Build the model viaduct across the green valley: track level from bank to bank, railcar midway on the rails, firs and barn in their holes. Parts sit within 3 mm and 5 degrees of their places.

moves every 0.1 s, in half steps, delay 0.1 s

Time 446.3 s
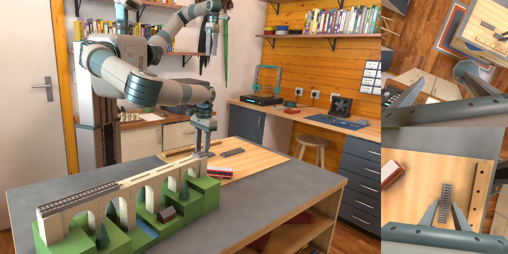C517 R518610513500600499442501582043e468530445 L532508650500600499466499406128e485448717

R500506498
hold
hold
R502502498500500500460
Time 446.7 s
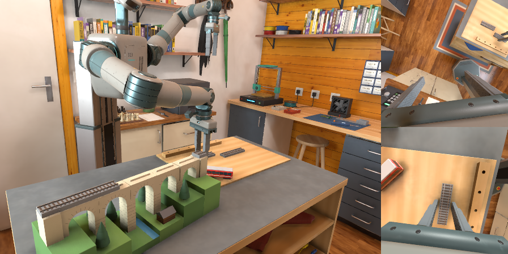C517 R518612513501600499442501582043e468530445 L532508650500600499466499406128e485448717

R502502498500500500460
R502502498500500500465
hold
R501500496
R501488496
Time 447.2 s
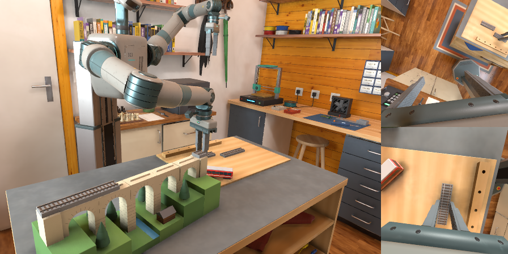C517 R518611513501600499442501582031e468530445 L532508650500600499466499406128e485448717

R499470494
R498438484
R494412469500498502500
R489396446
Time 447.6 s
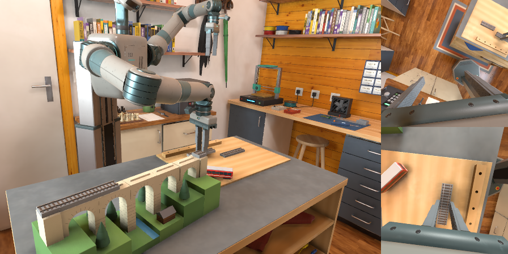C517 R518607513501600499442501582031e467528444 L532508650500600499466499406128e485448717

R484394425500496502500
R479402404
R477412390502494500500e428436452
R474424379502494500500
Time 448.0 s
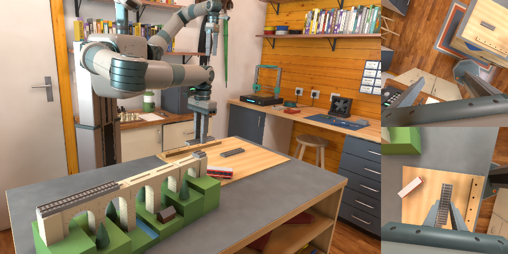C517 R515589502501600499441501581031e459518437 L532508650500600499466499406128e485448717

R475434373500494502500
R473444369500494502500
R472452367500492502500
R470462363
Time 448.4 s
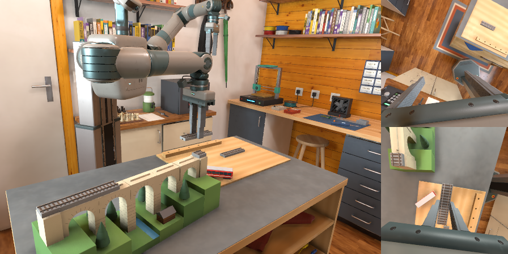C517 R510576479500600500438500578031e443510428 L532508650500600499466499406128e485449717

R469468360500494500500
R469474358498494500500e422480479
R469480357498492500500
R469486357498492500500
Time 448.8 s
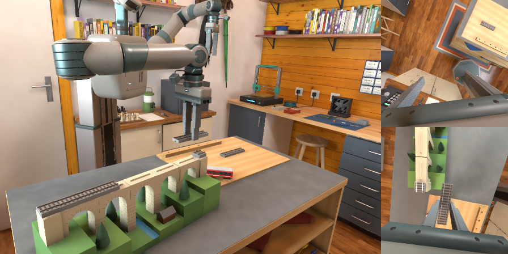C517 R505570456500600500435500576031e428508423 L532508650500600499466499406128e485449717

R469492357500492500500
R472496363500494500500
R473502373500494502500
R478512394
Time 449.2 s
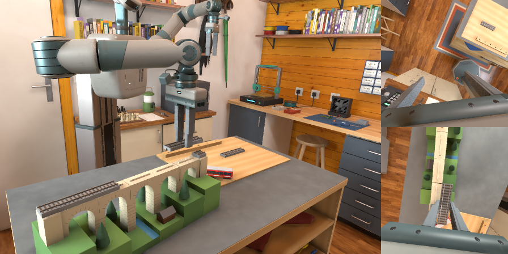C517 R499568433500600501431499573031e416508421 L532508650500600499466499406128e485448717

R483522415498496500500
R489530446
R496532469498498500500
hold
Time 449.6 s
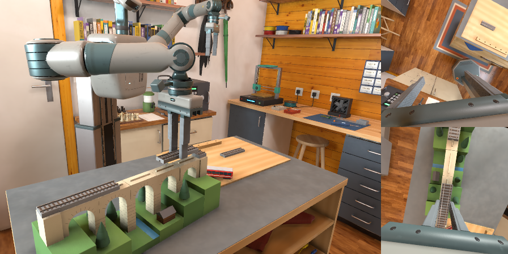C517 R496571420500600500430500571031e412509421 L532508650500600499466499406128e485449717

R501514494
hold
hold
hold
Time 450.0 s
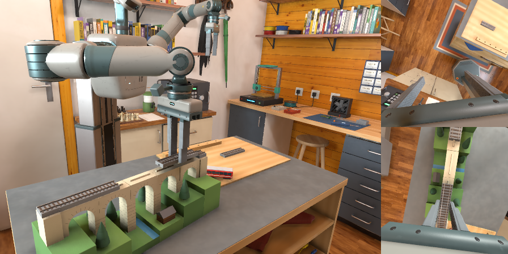C517 R496573419500600500430500571031e412510421 L532508650500600499466499406128e485449717

hold
R502506498
R504506501
R506508503
R505508505500500498500
R505510505
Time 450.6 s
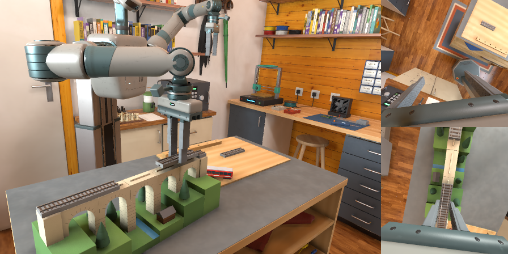C517 R496573420500600500430500571031e412510421 L532508650500600499466499406128e485448717

R504508503
R504508501
R506508501
R506512501
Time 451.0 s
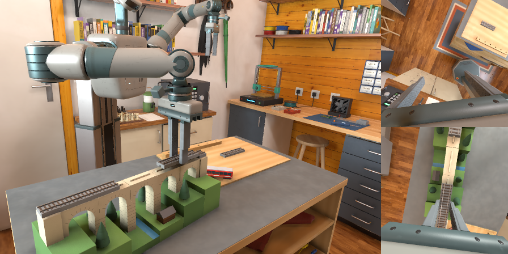C517 R497574421501600500430501571031e412510421 L532508650500600499466499406128e485448717

R504514499
R502514498
R503514496
R501512496
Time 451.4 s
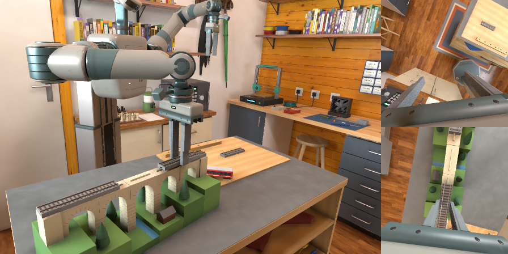C517 R497576421501600500430501571031e413511421 L532508650500600499466499406128e485448717

R501510496
hold
hold
R502506498500500500512
R502504498
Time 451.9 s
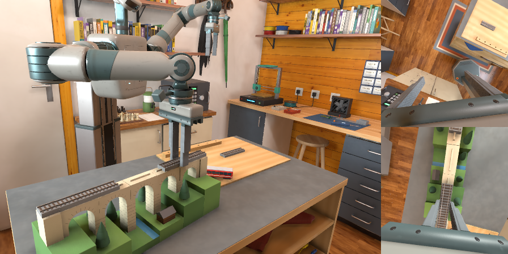C517 R497576421501600500430501571031e413511421 L532508651500600499466499406128e485448717

hold
R501500496
R502488498
R504476503e502482500 Le494514515
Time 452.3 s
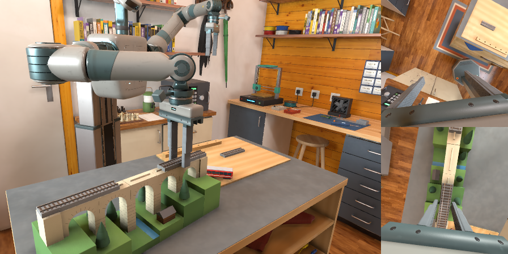C517 R497576421501600499430501571043e413511421 L532508650500600499466499406128e485448717

R513466520
R527462542
R541472572502502502500
R554484594
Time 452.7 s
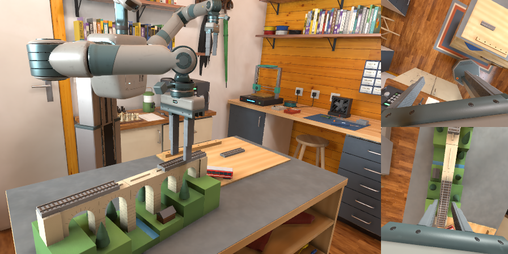C517 R499571424501600499430501571043e414509421 L532508650500600499466499406128e485448717

R562498609502504502500
R567504618500504500500e582494517
R566508622500504500500e590492522 Le494510515
R568510622502504500500e593494527
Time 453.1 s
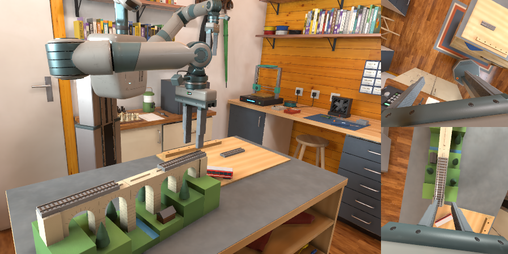C517 R507569439500600500431500572043e426508423 L532508650500600499466499406128e485448717

R566514622502504500500e600496534
R568516622502504500500e605496541
R568520622502504500500
R568522622502504500500
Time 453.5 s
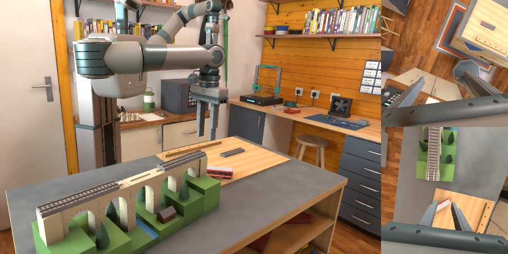C517 R519570463500600500433500574043e442507428 L532508650500600499466499406128e485448717

R566526620
R566530620500504498500
R566536620500504498500
R566540620500504498500
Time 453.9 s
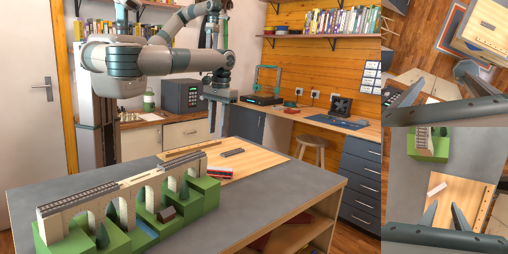C517 R529574481499600500434500575043e459509437 L532508650500600499466499406128e485448717

R565546618502504500500
R565550614502504500500
R562558611
R560568607500504498500e582528592
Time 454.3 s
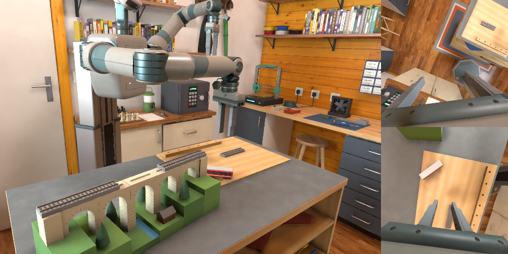C517 R542581504499600500437500577043e476513449 L532508650500600499466499406128e485448717

R557578601
R550588590
R541590570500502498500
R528586548
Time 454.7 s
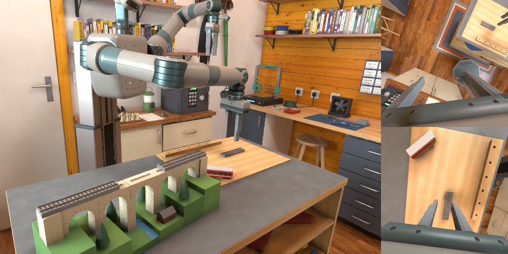C517 R550591520499600500438500578043e488519464 L532508650500600499466499406128e485448717

R517570524
R509552511
R504530503
hold
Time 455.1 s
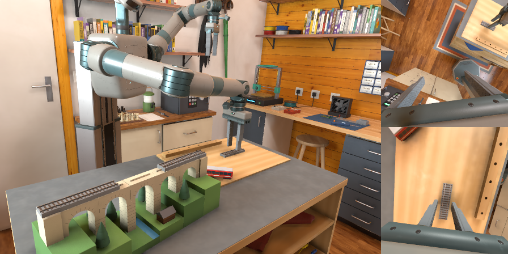C517 R555605528500600500439500579043e492526471 L532508650500600499466499406128e485447717

R500508498
hold
hold
hold
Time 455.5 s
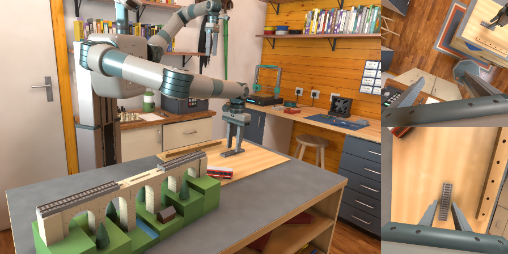C517 R555607529500600500439500579043e492527471 L532508650500600499466499406128e485448717

R502514498
R500524498
R500532500
R500528498
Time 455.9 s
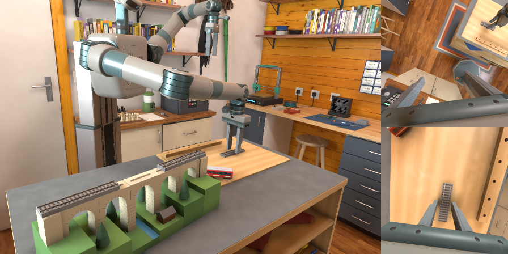C517 R555609529500600500439500579043e492528471 L532508650500600499466499406128e485448717

R500520498
R500512498
hold
hold
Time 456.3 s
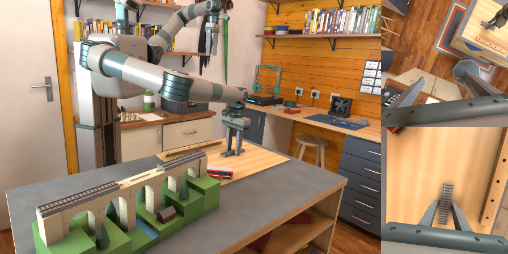C517 R555612529500600500439500579043e492530472 L532508650500600499466499406128e485448717

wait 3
R502506498
hold
hold
R500506498500500500460
R500506498500500500460
R500506498500500500469
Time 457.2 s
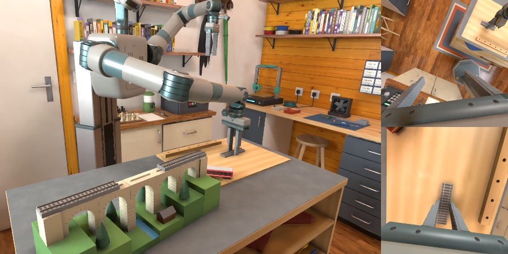C517 R555612529500600500439500579031e492530472 L532508650500600499466499406128e485448717

hold
R500504498
R500492498
R499474494
R492444483
R484420468
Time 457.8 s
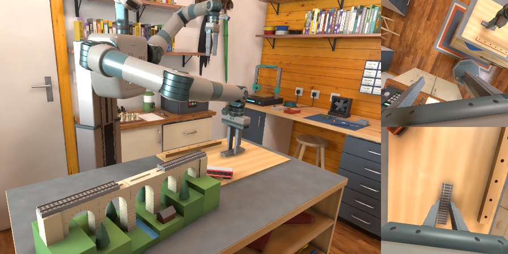C517 R555609529500600500439501579031e492529471 L532508650500600499466499406128e485448717

R469408445
R458408426502498502500
R448416410
R441424399500496502500
